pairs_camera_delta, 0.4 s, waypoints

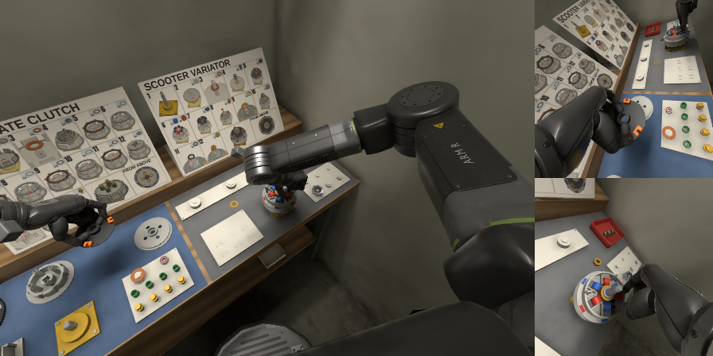R 59 42 708, 8 69 72, 67 -57 48, 3, tips 15 34 124, 16 58 126, 7 45 63, -11 42 56, -22 41 51. L -401 124 555, 21 69 70, -34 72 -60, 11, tips 17 -29 107, 18 -65 108, 6 -46 62, -10 -43 56, -22 -42 51. Base. Head -15 50. Camera 663, 0 -64 -77

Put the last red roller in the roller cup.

R: position x=+0 y=+6 z=+8 rotation rx=+0.0 ry=-0.2 rz=-0.4 grip=-3 thumb thumb_x=+1 thumb_y=+12 thumb_z=-4 index index_x=+2 index_y=-12 index_z=-4 middle middle_x=+0 middle_y=+0 middle_z=+0 ring ring_x=+0 ring_y=+0 ring_z=+0 little little_x=+0 little_y=+0 little_z=+0 | L: position x=+0 y=+0 z=+0 grip=-11 thumb thumb_x=+1 thumb_y=-10 thumb_z=-5 index index_x=+2 index_y=+10 index_z=-5 middle middle_x=+0 middle_y=+0 middle_z=+0 ring ring_x=+0 ring_y=+1 ring_z=+0 little little_x=+1 little_y=+1 little_z=+1 | base forward=+0 left=+0 turn_left=+0.0 | head pan=+0.0 tilt=-0.1
